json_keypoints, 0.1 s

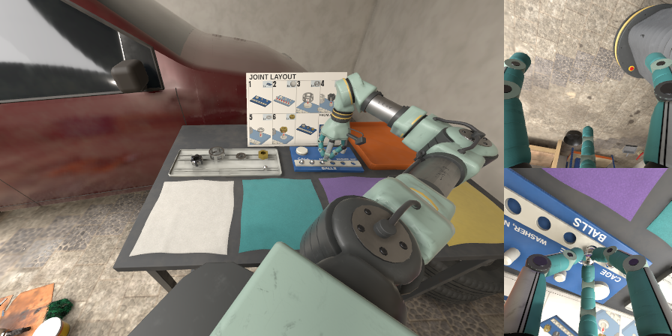R 189 -670 57, 0 0 -100, 77 64 0, 14, tips 0 -15 147, 13 8 147, -13 7 147. L 336 391 171, 0 0 -100, 0 -100 0, 142, tips 0 82 147, 71 -41 147, -71 -41 147. Base. Head -52 42. Camera 74 -67 487, 46 -58 -67, -79 -62 0
{"right": {"points": [189.1, -670.1, 177.1, 176.5, -680.7, 57.1, 202.3, -659.1, 57.1], "thumb": [0.0, -15.0, 146.7], "index": [12.9, 7.6, 146.9], "middle": [-12.5, 7.5, 146.6]}, "left": {"points": [336.3, 391.0, 290.7, 336.2, 309.8, 170.7, 336.1, 471.9, 170.6], "thumb": [0.0, 82.0, 146.6], "index": [71.1, -41.0, 146.5], "middle": [-71.1, -41.0, 146.5]}, "base": [0.0, 0.0, 0.000], "head": [-0.906, 0.733]}

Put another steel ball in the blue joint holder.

{"right": {"points": [170.0, -686.7, 174.0, 162.4, -693.4, 54.0, 177.8, -680.6, 54.0], "thumb": [0.0, -10.9, 144.9], "index": [7.8, 4.4, 144.2], "middle": [-8.3, 5.2, 144.6]}, "left": {"points": [336.2, 391.3, 290.5, 336.2, 310.1, 170.6, 336.1, 472.2, 170.4]}}
